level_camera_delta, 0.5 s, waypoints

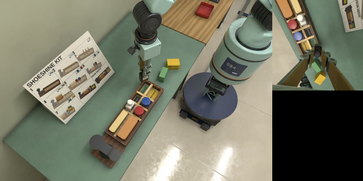R 42 809 569, 1 100 2, -45 -1 89, 26. Camera 1814, 0 88 48, 100 0 0

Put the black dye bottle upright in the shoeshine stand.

R466528413498444500490
